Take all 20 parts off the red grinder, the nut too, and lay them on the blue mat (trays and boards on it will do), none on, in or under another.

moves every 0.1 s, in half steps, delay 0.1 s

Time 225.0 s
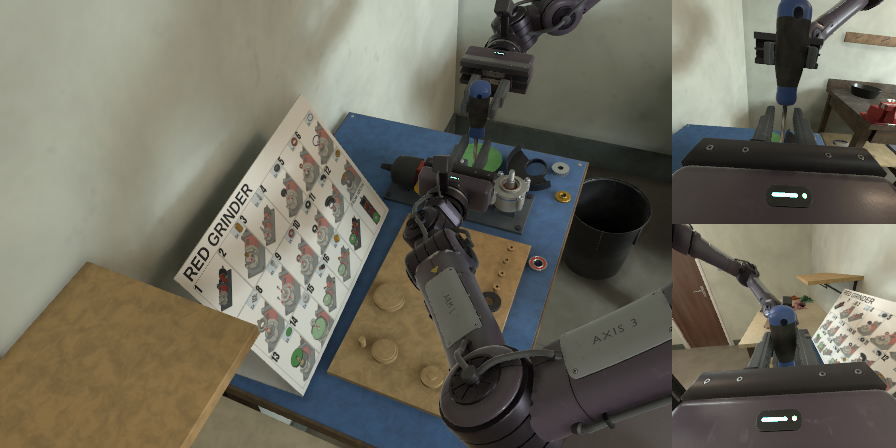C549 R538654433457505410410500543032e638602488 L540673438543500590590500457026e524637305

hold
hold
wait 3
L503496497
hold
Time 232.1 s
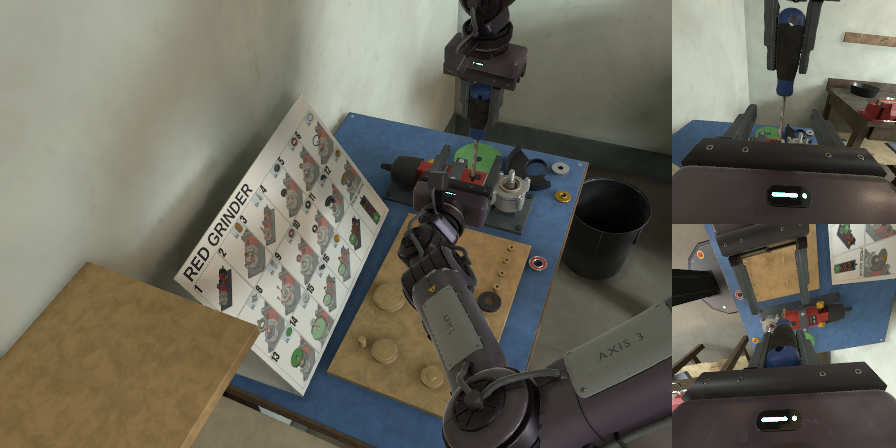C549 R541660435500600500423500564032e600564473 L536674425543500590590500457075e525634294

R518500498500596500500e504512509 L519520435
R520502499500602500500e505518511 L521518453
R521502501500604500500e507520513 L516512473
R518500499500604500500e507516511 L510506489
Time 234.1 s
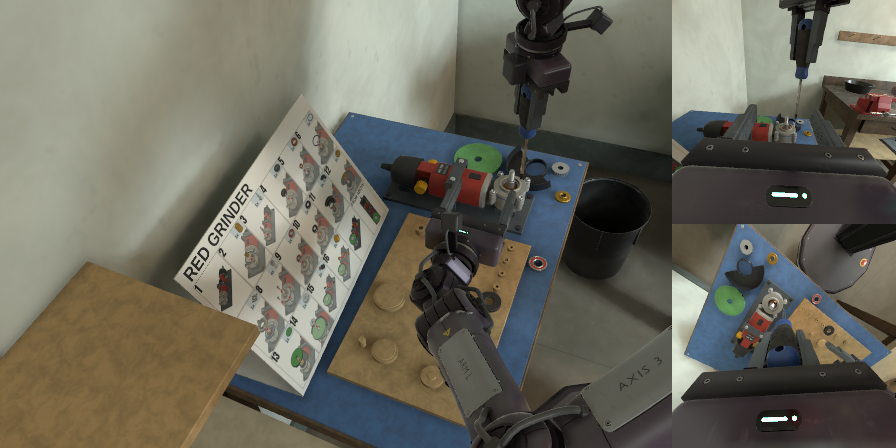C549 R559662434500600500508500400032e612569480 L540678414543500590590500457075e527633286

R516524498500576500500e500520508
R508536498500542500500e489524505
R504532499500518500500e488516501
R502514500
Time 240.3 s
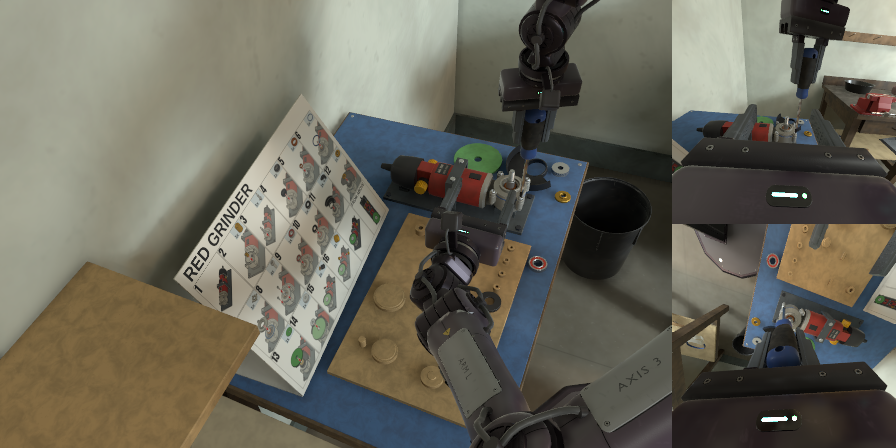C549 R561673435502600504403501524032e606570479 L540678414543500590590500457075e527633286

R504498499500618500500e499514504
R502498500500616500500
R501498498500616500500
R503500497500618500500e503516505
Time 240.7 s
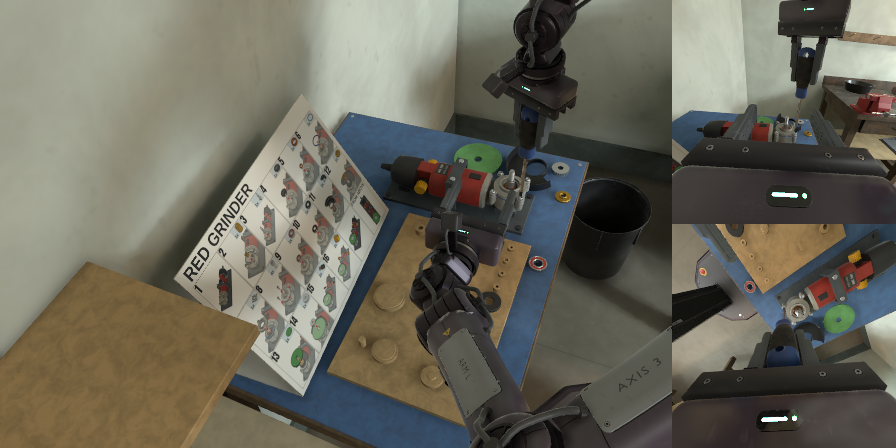C549 R561673434505600501458501591032e607574480 L540678414543500590590500457075e527633286

R503498497502618500500
R501498498502618500500
R501498498500616502500
R501500498500616502500e515514511
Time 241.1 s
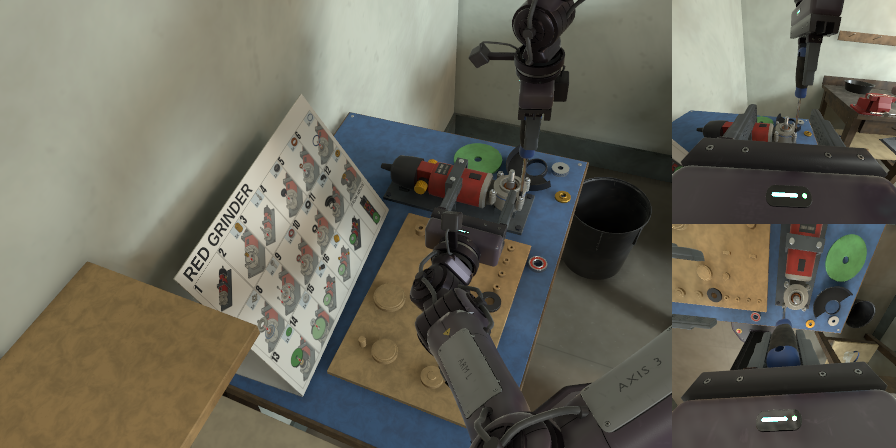C549 R561673434503600497545501589032e610578483 L540678414543500590590500457075e527633286

R502500500500618500500
R501498498500618500500
R501498498500616500500e507512504
R500498498500616500500
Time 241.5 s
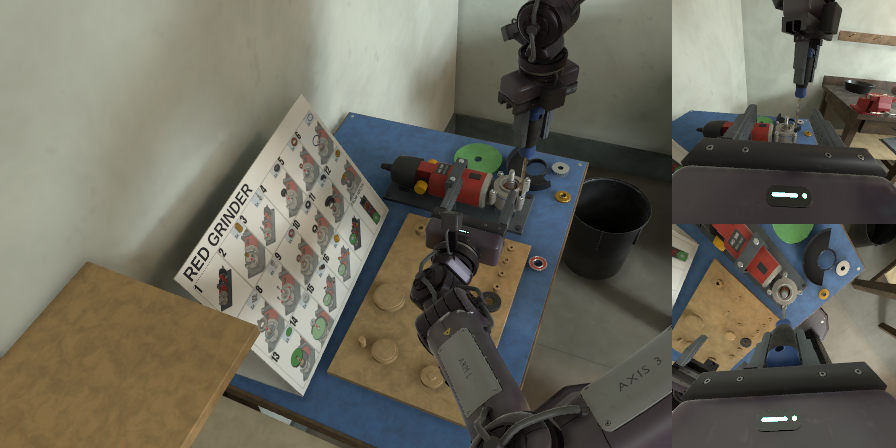C549 R561673434500600495598501521032e613581484 L540678414543500590590500457075e527633286

R500498500500618500500e499494496
R502498500500618498500e497486495
R502498500500616500500
R501500498500612500500
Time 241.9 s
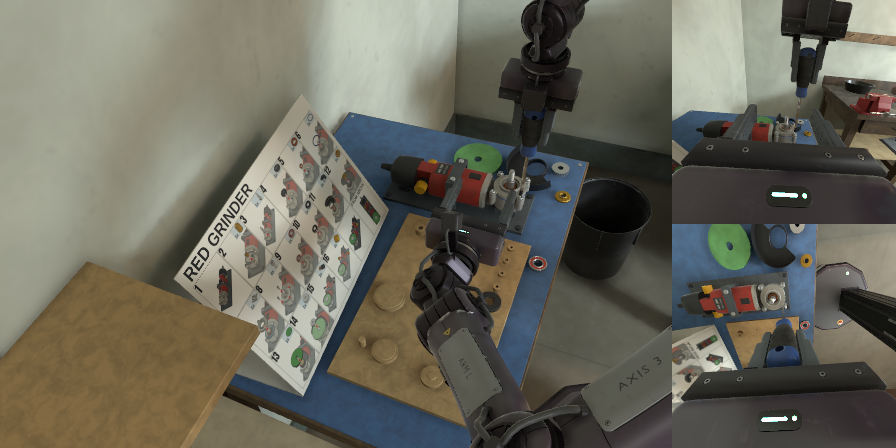C549 R561673434497600497578501437032e614580484 L540678414543500590590500457075e527633286

R502502500500584500500
R502506500500550500500
R500508498500524500500
R502508500500498500500e493494496
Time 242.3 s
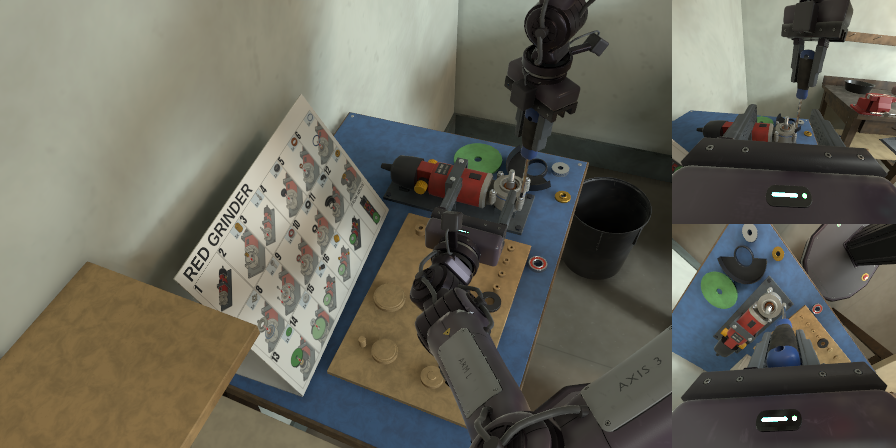C549 R561674434496600498543500410032e613582484 L540678414543500590590500457075e527633286

R502504500500450500500
R503504497500406500500
R504504499500388500500
R504504499500384500500e493490496
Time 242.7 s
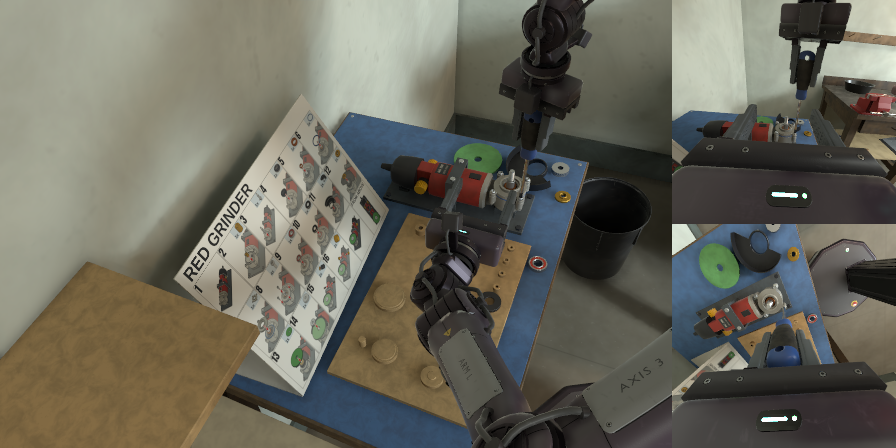C549 R561674434497600496585500448032e613581484 L540678414543500590590500457075e527633287

R504504499500382500500
R504504499500382502500
R504504499500382502500e488486493
R502504500500382502500
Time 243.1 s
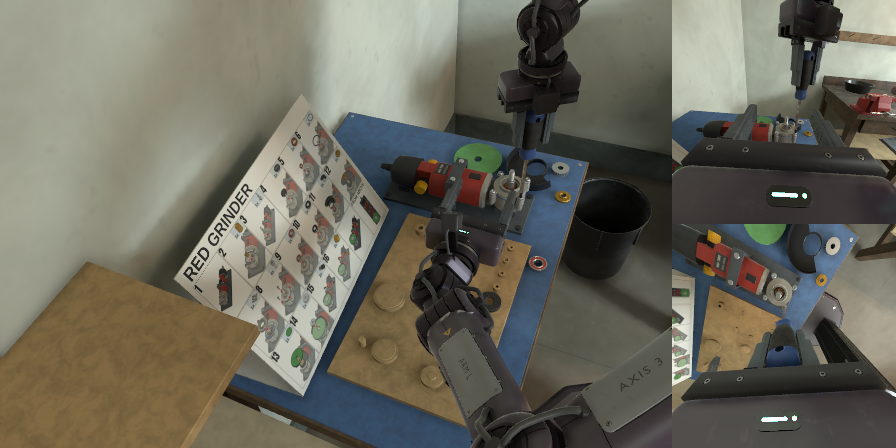C549 R561674434501600495595500532032e611578483 L540678414543500590590500457075e527633287

R502504500500382502500
R502504501500382500500
R502504501499382502500
R502504501499382502500
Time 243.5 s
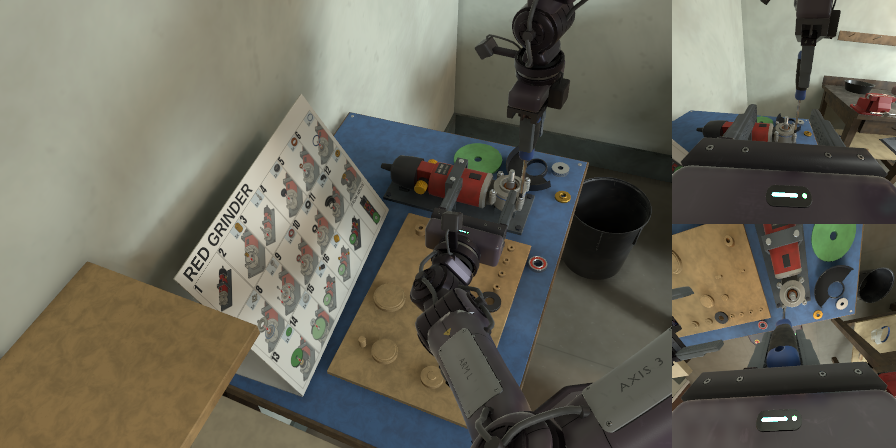C549 R561674434505600498535501594032e608575481 L540678414543500590590500457075e527633287

R502504500499382502500
R500504500499382502500e486482487
R500504500498380500500
R500504500498380500500
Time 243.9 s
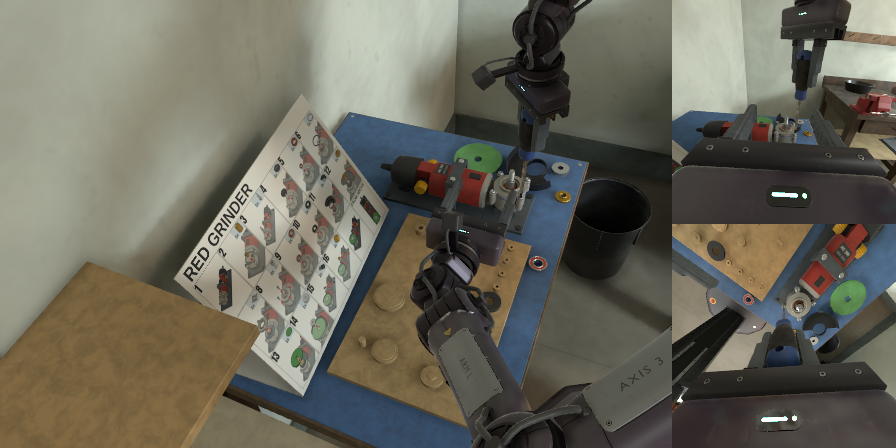C549 R561674435505600502450501586032e606571479 L540678414543500590590500457075e527633287

R502504500499382502500e493484489
R502504500499382502500
R500504498498382500500
R500504498498382500500
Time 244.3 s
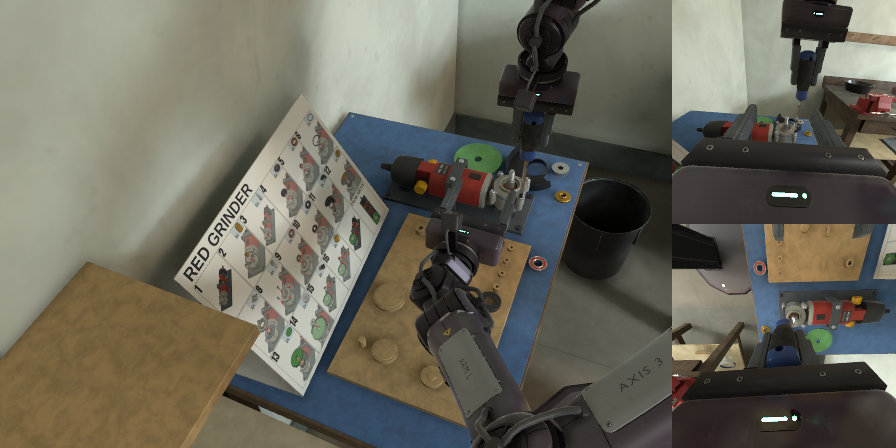C549 R561674435502600504404501527032e605568477 L540678414543500590590500457075e527633287

R501504498498382500500
R501504498498390500500
R501504498498432500500
R502504500500474500500
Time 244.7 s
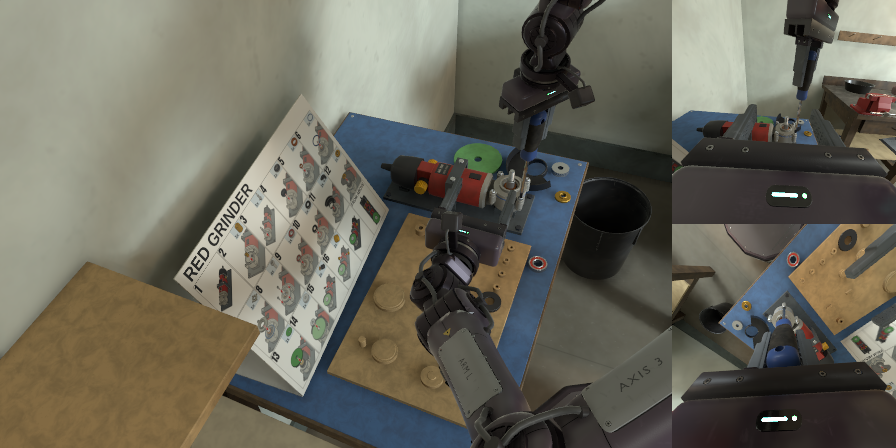C549 R561674435498600504415501447032e606565477 L540678414543500590590500457075e527633287

hold
hold
R504498499498526500500
R504490499498558500500
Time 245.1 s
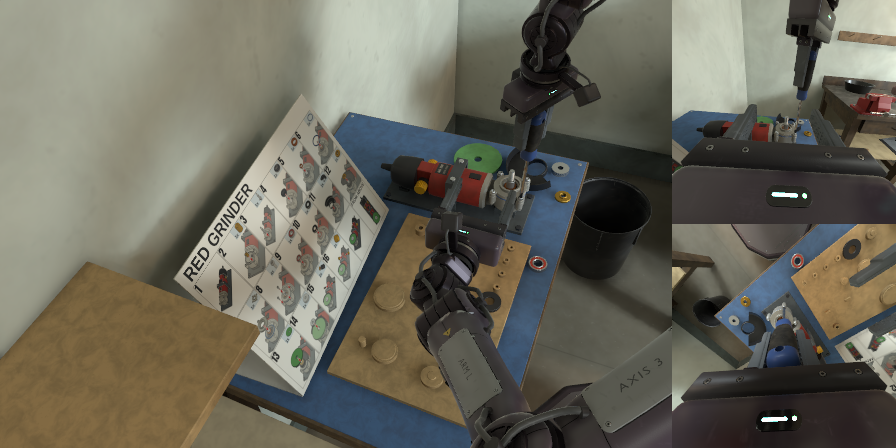C549 R561674435499600504412501452032e606566477 L540678414543500590590500457075e527633287

R504490499500586500500
R504494499500606500500
R503498497500614500500e495514503
R503498497500616500500
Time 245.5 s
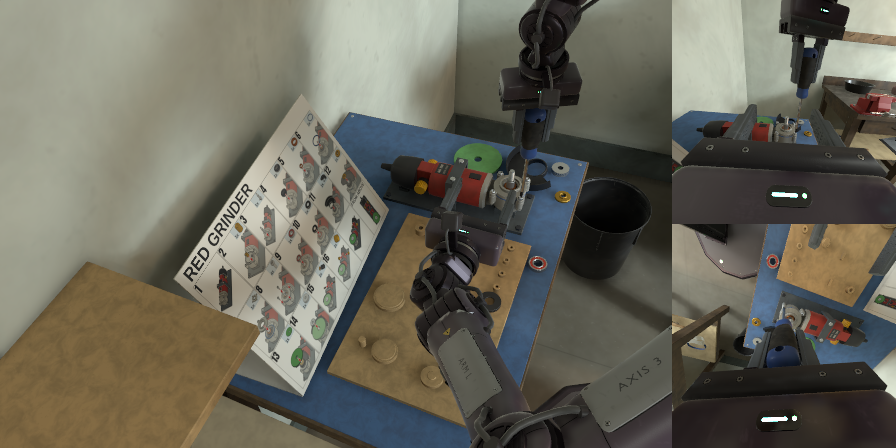C549 R561673435502600503403501525032e606569478 L540678414543500590590500457075e527633286

R503498497502618500500
R502498500502618500500e500516506
R502500500500616500500
R503498497500616502500
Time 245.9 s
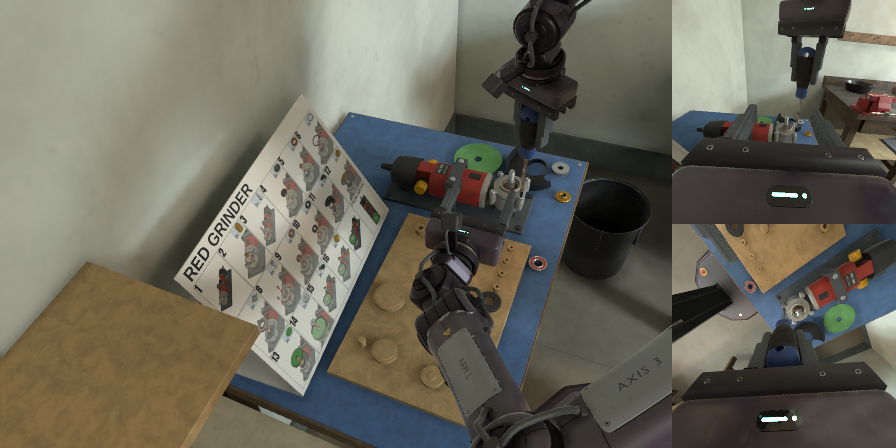C549 R561672434505600501459501591032e607572480 L540678414543500590590500457075e527633286

R503498497500618500500e508516508
R501498498500618500500
R501500498502616500500
R501500498502616500500e505514505
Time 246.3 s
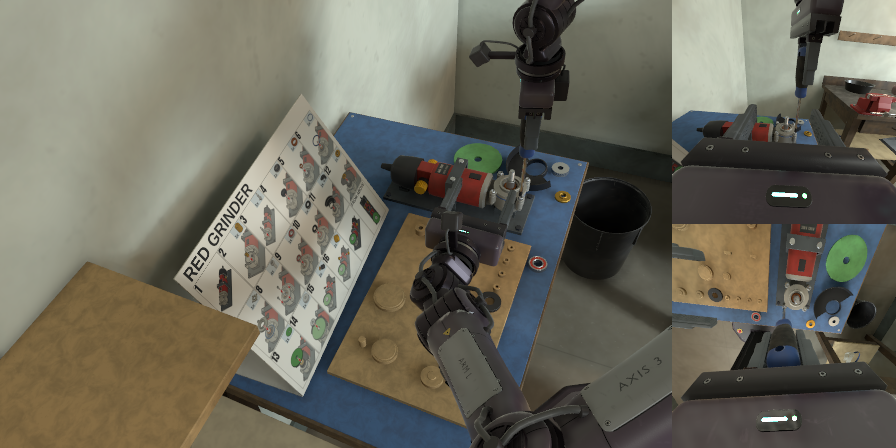C549 R561673434504600497545501589032e610577482 L540678414543500590590500457075e527633286

R500498498500618500500
R500498498500618500500
R501498498500616500500e507512504
R501498498500616500500
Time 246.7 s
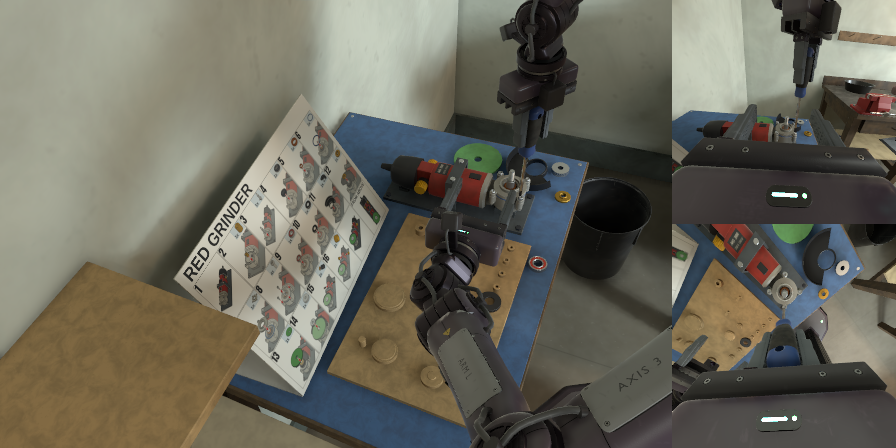C549 R561673434500600495598501521032e612579484 L540678414543500590590500457075e527633286

R502498500500618500500
R502500500500618500500e502506501
R500500500502616500500e493486496
R500498500502612500500
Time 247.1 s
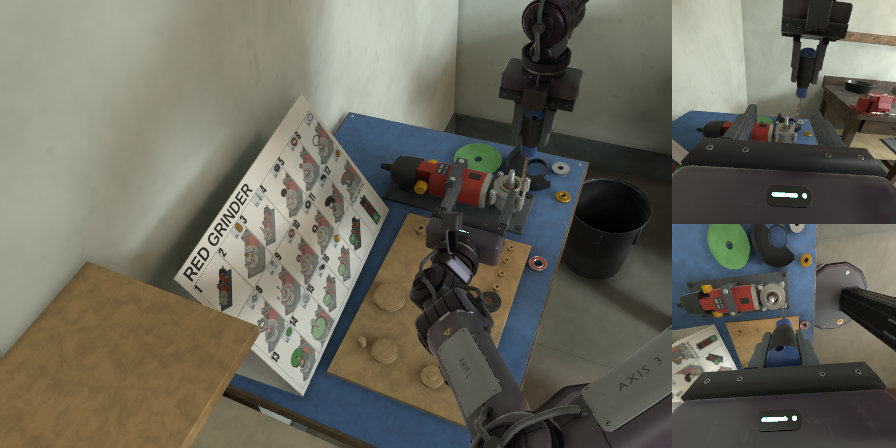C549 R561673434497600497578501437032e613580484 L540678414543500590590500457075e527633286

R501502498500584500500e493500498
R501506498498550500500
R502506500500522500500
R502506500500500500500
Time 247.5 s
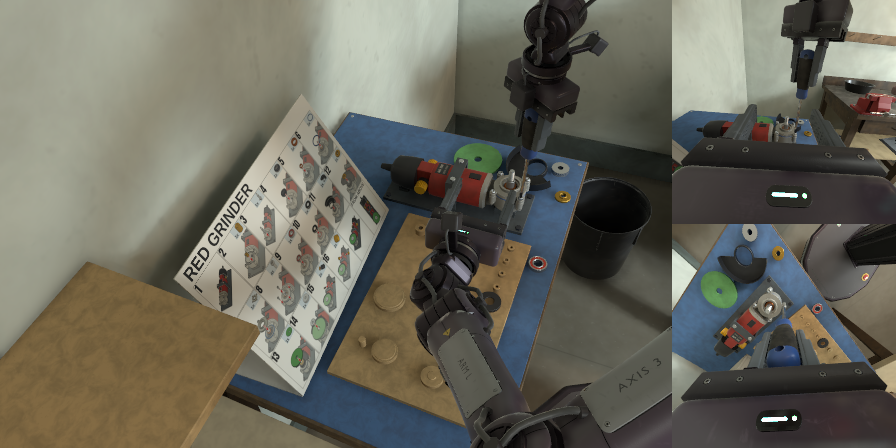C549 R561674434496600498544500410032e613580484 L540678414543500590590500457075e527633286

R502504500500452500500
R504504499500406500500
R504504499500388500500e498492499
R504504499500384502500
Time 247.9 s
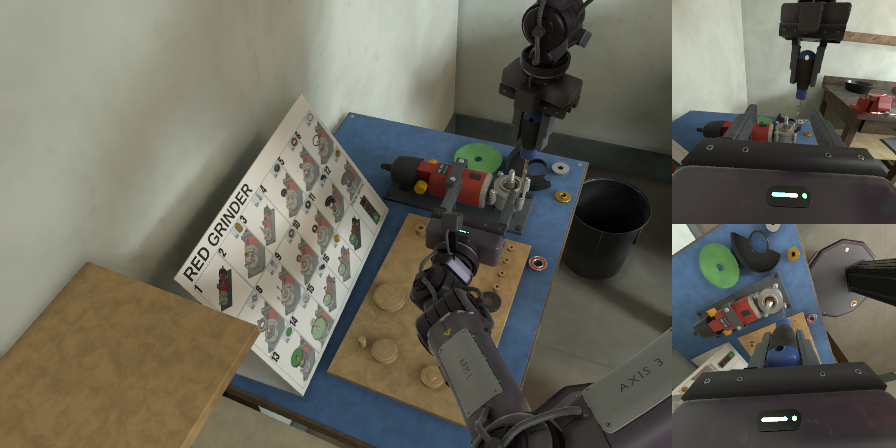C549 R561674434498600496585500448032e613580484 L540678414543500590590500457075e527633287

R504504499500382502500e490486492
R502504500500380502500
R502504500500382500500
R502504500500382502500
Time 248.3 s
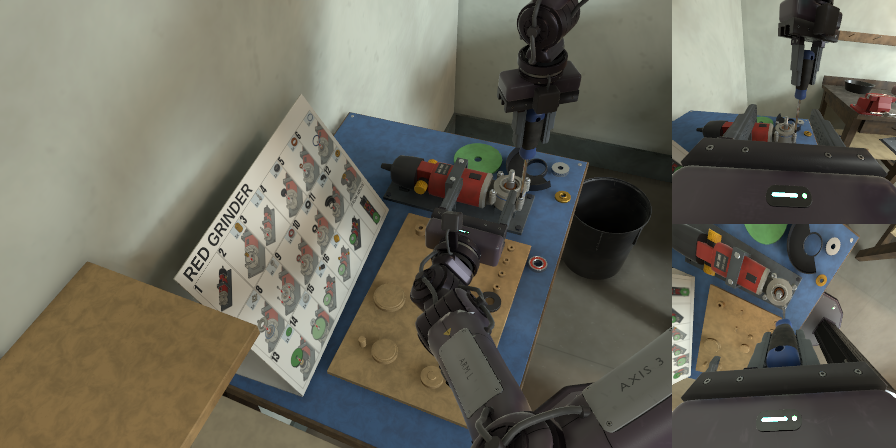C549 R561674434502600495595500532032e611577483 L540678414543500590590500457075e527633287

R504504499500382502500
R502504500500382502500
R502504501499382502500
R502504501499382502500e487484489
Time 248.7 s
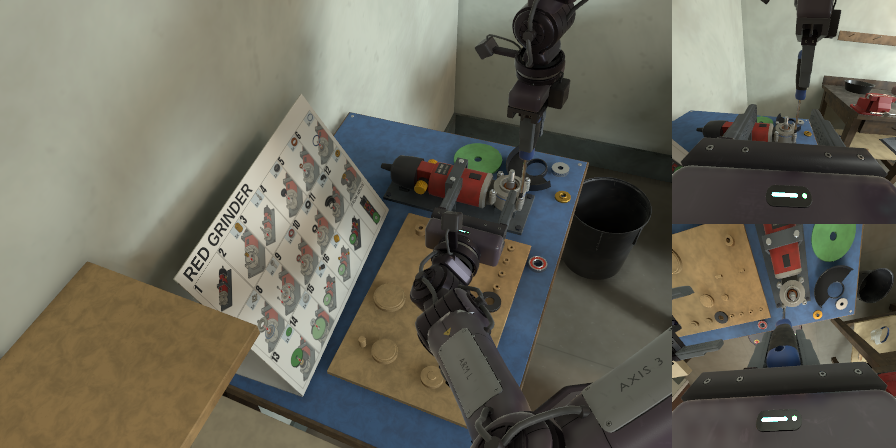C549 R561674434504600498545500589032e609575481 L540678414543500590590500457075e527633287

R502504500499382502500
R500504500498382500500
R500504500498382500500e486482487
R500504500499382502500
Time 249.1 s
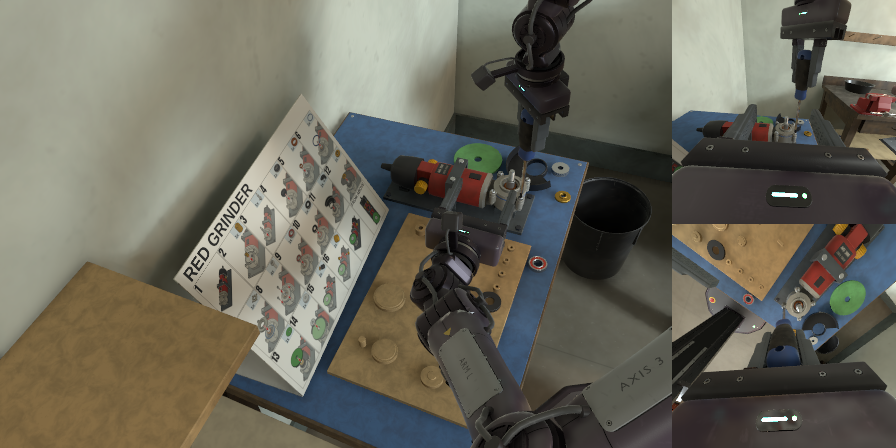C549 R561674435505600502450501586032e605570478 L540678414543500590590500457075e527633287

R502504500499382502500
R502504500498382500500
R500504498498382500500e501510504
R501504498498382500500
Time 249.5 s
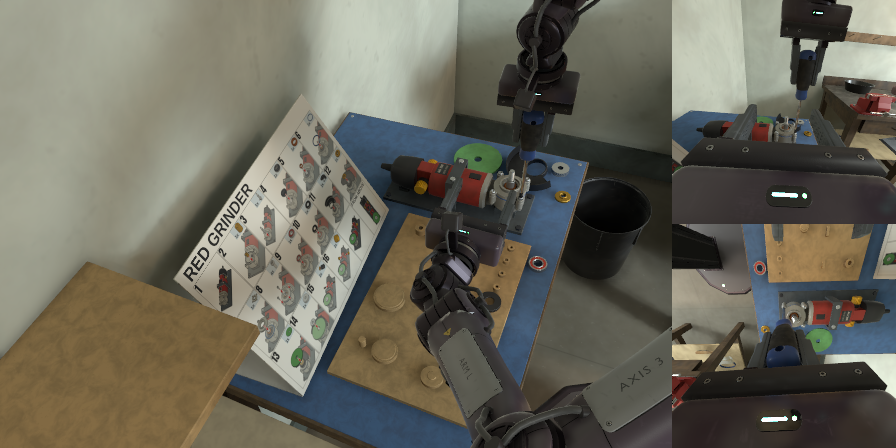C549 R561674435502600504401501516032e605568478 L540678414543499590590500457075e527633287

R501504498498382500500
R501504498498390500500
R501504498500432500500
R502504500500474500500
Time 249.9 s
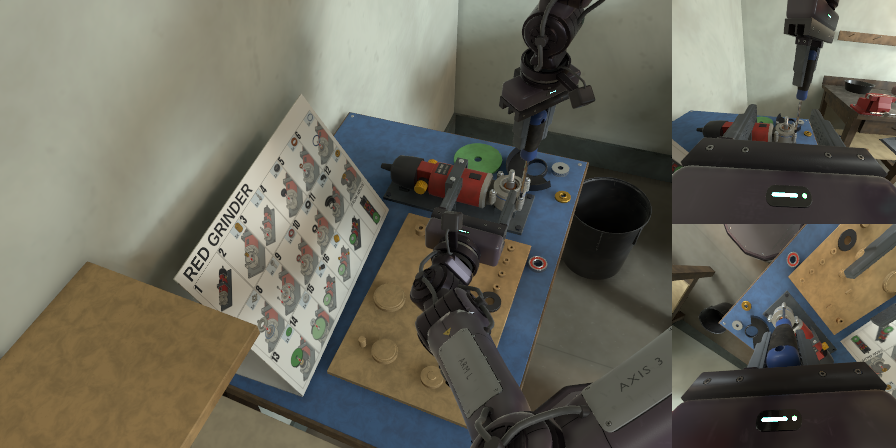C549 R561674435498600504415501447032e606567478 L540678414543500590590500457075e527633287

hold
hold
R504498499498526500500
R504490499500558500500
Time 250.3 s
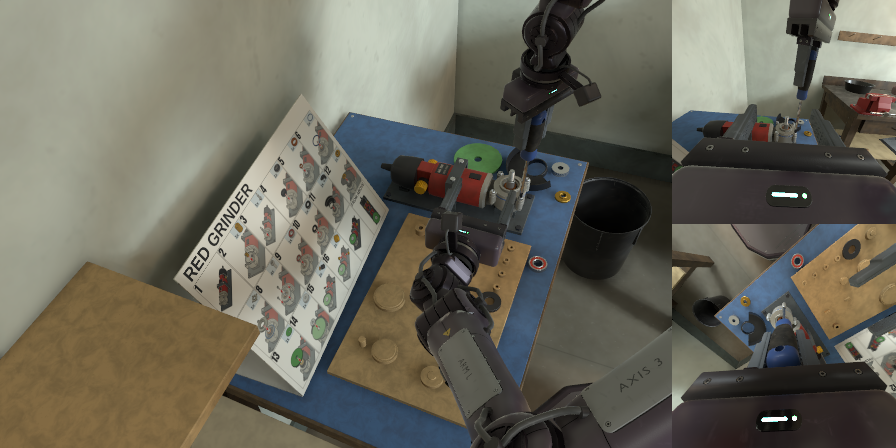C549 R561674435499600504412501452032e607567478 L540678414543500590590500457075e527633287

R504490499500586500500
R503494497500606500500
R503498497500614500500e495514503
R504498499500616500500
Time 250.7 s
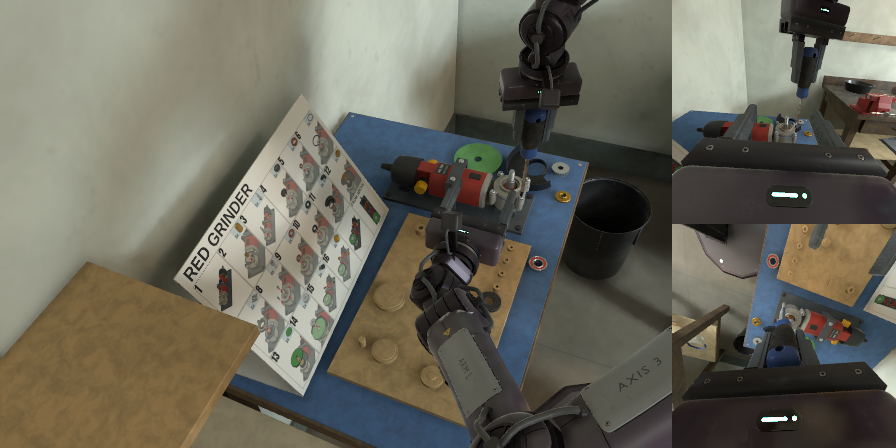C549 R561672435502600504403501525032e606570479 L540678414543500590590500457075e527633286

R504498499500618500500
R501498498500618502500e501514506
R501500498500618502500
R503500497500616500500
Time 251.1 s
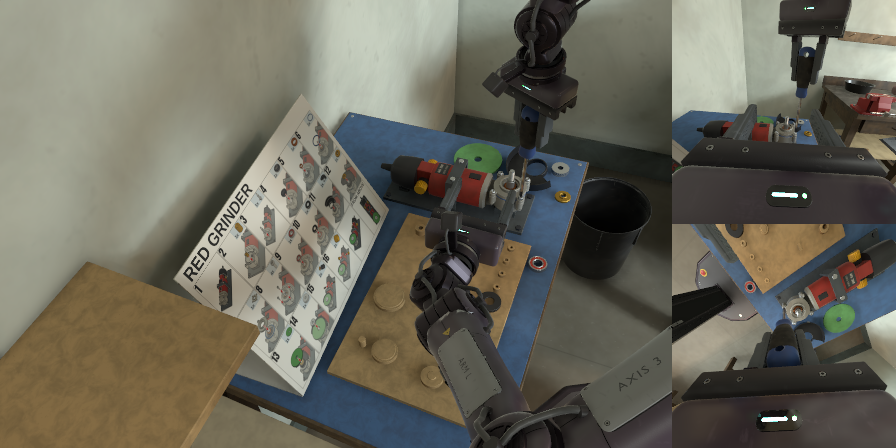C549 R561672434504600501459501591032e608574481 L540678414543500590590500457075e527633286

R503498497500616498500
R501498498502616500500e506514507
R501498498502616500500
R501498498500618500500e512510507
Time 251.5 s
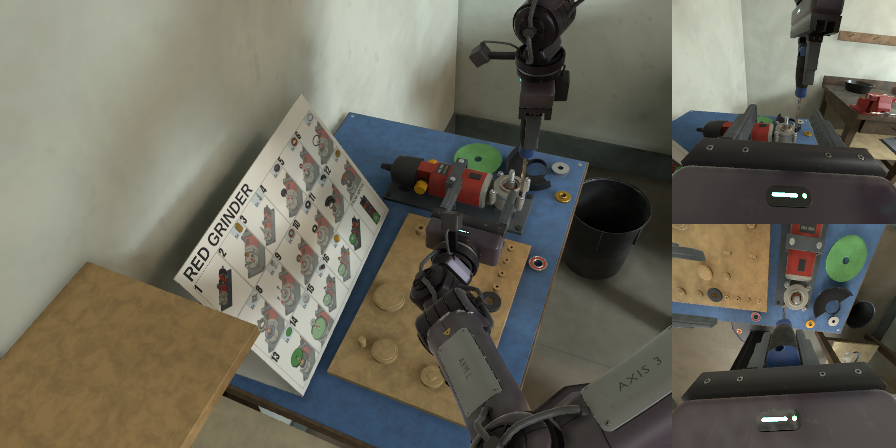C549 R561672434504600497545501589032e610578482 L540678414543500590590500457075e527633286

R501498498500618500500
R501498498500616500500
R502500500500616500500
R500500500502618500500e502492500
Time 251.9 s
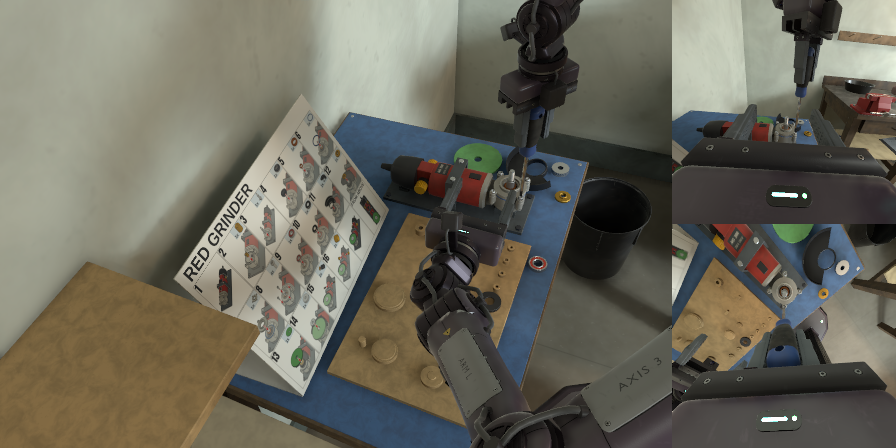C549 R561672434500600495598501521032e613581484 L540678414543500590590500457075e527633286

R500498498500618500500
R500496498500616500500e500498498
R502500500500618500500
R500500500500612500500
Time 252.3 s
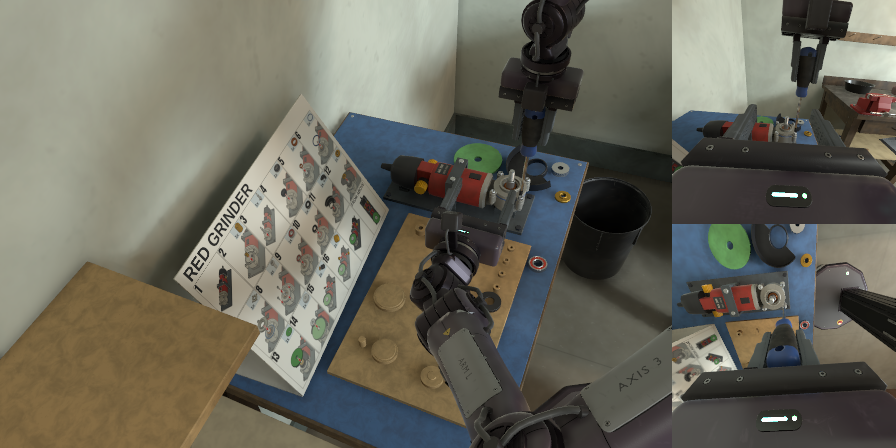C549 R561672434497600497577501437032e614580484 L540678414543500590590500457075e527633286

R502502500500582500500
R502506500500550500500
R501508498500524500500e491498496
R502506500500500500500
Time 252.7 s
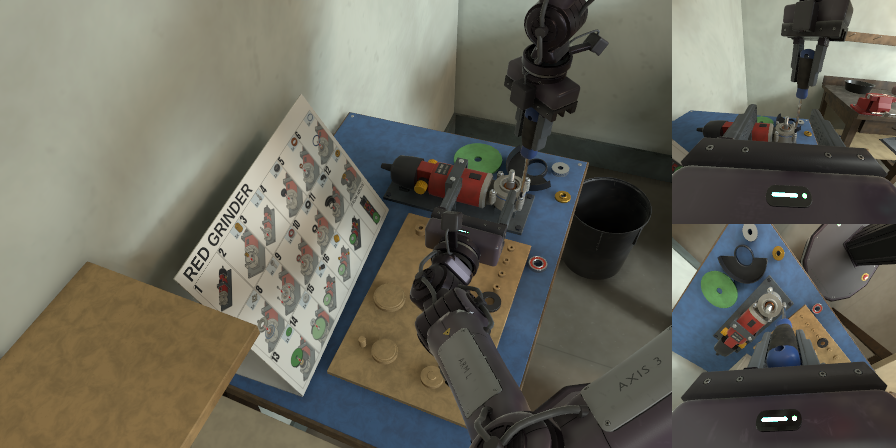C549 R561674434496600498543500410032e613582484 L540678414543500590590500457075e527633286

R502504500500452500500
R504504499500406500500
R504504499500386500500e495492497
R504504499500382500500
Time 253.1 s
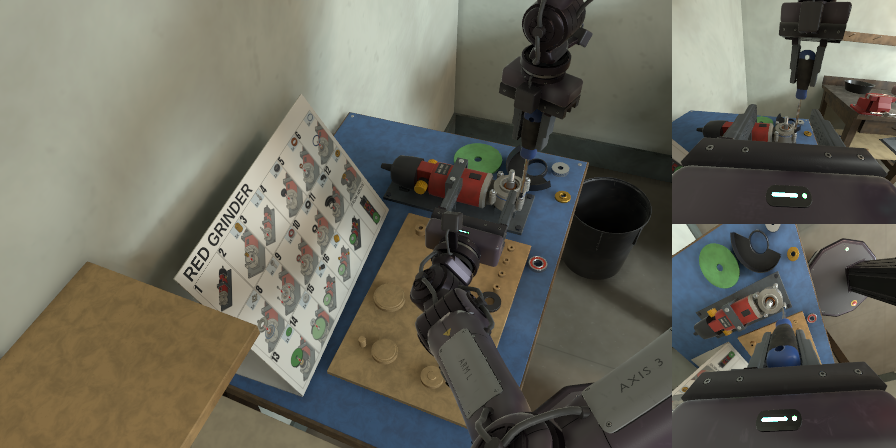C549 R561674434497600496585500448032e613581484 L540678414543500590590500457075e527633287

R504504499500382502500
R504504499500382502500e490488494
R502504500500382502500
R502504500500382502500
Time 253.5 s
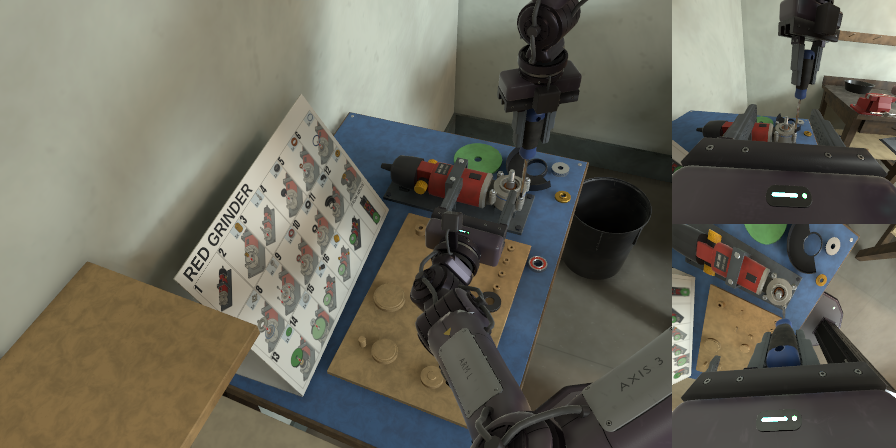C549 R561674434501600495595500532032e612578483 L540678414543500590590500457075e527633287

R502504500500382502500e483484490
R502504500500382502500
R502504500500382502500
R502504501499382502500
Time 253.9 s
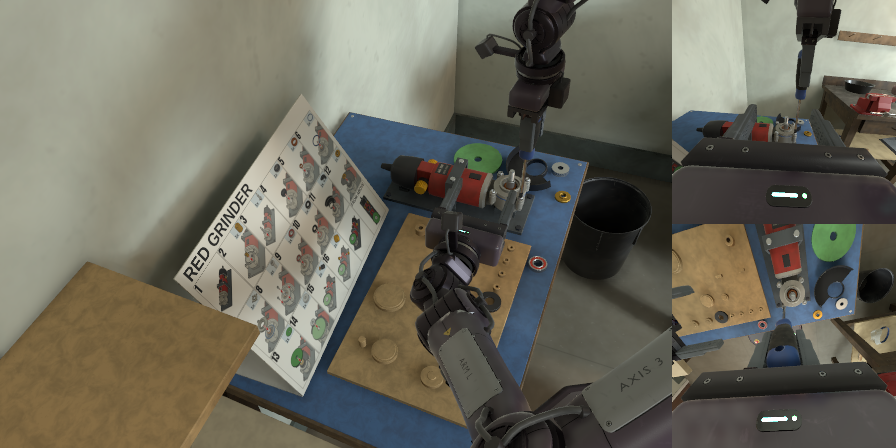C549 R562674434505600498535500594032e608574481 L540678414543500590590500457075e527633287

R500504502498382500500
R500504500498382500500
R500504500499382502500
R502504500499382502500e494482491
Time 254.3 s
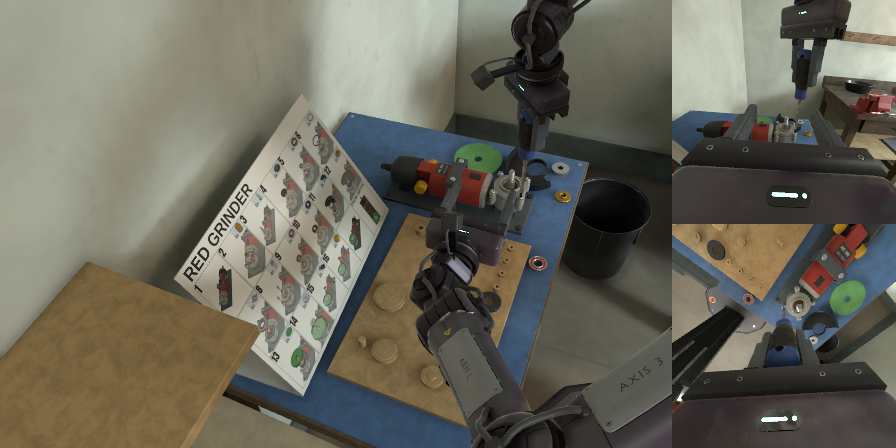C549 R561673434505600502450501587032e606572479 L540678414543500590590500457075e527633287

R502504500498382500500
R500504500498382500500
R500504500498382500500
R501504498498382500500
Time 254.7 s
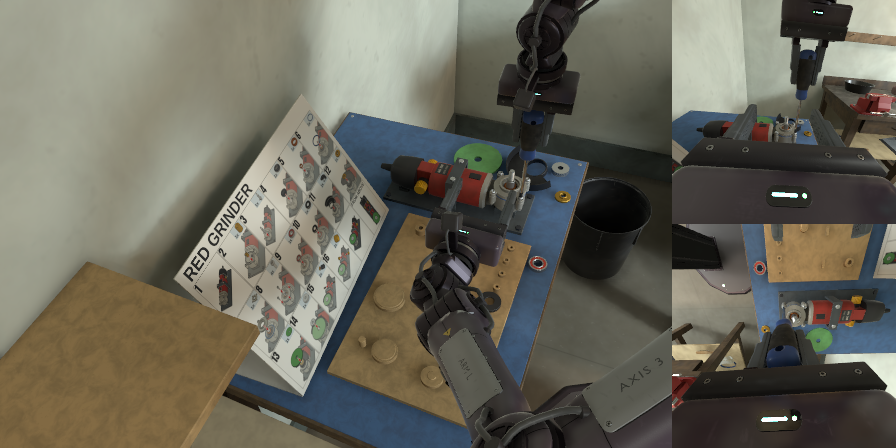C549 R561673435502600504401501516032e605568478 L540678414543500590590500457075e527633287

R501504498498382500500
R501504498498390500500
R501504498498430500500
R501504498500474500500
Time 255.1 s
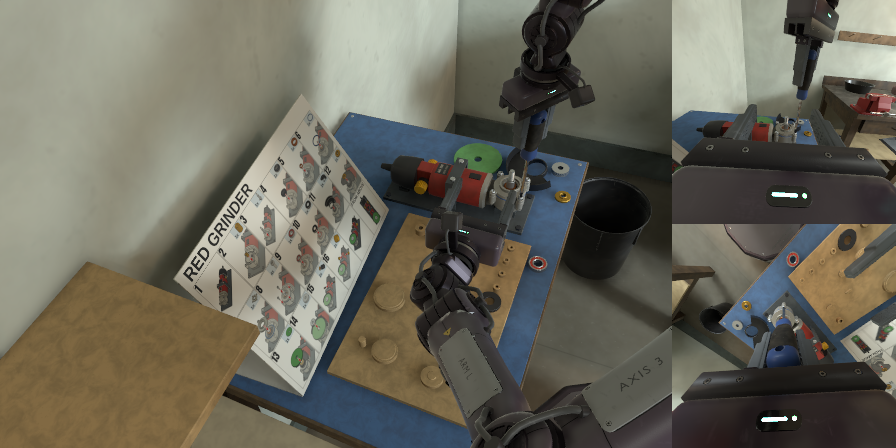C549 R561673435498600504415501447032e606566477 L540678414543500590590500457075e527633287

hold
hold
R504498499498526500500
R504490499498556500500
